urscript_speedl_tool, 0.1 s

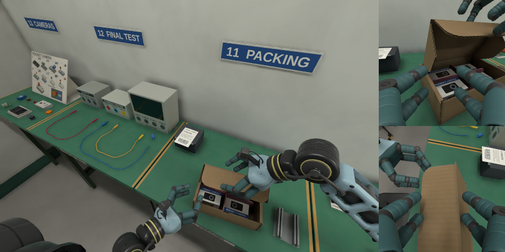R 124 427 246, -56 78 28, 32 -11 94, 57, tips 18 -37 131, 19 37 131, -19 38 131, -19 -37 131. L 10 517 232, 71 14 69, 70 -5 -71, 39, tips 19 28 131, 19 -27 131, -19 -28 131, -19 27 131. Base. Camera 635, 0 67 74, 100 0 0

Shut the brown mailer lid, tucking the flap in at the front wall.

speedl(in_tool([0.000, 0.000, 0.000, 0.00, 0.00, 0.00]), a=5) # right
rq_move(123) # right
set_thumb([0.000, 0.000, 0.000]) # right
set_index([0.000, 0.000, 0.000]) # right
set_middle([0.000, 0.000, 0.000]) # right
set_ring([0.000, 0.000, 0.000]) # right
speedl(in_tool([0.000, -0.005, -0.007, 0.00, 0.00, 0.00]), a=5) # left
rq_move(165) # left
set_thumb([0.000, 0.000, 0.000]) # left
set_index([0.000, 0.000, 0.000]) # left
set_middle([0.000, 0.000, 0.000]) # left
set_ring([0.000, 0.000, 0.000]) # left
set_base([0.000, 0.000, 0.00])
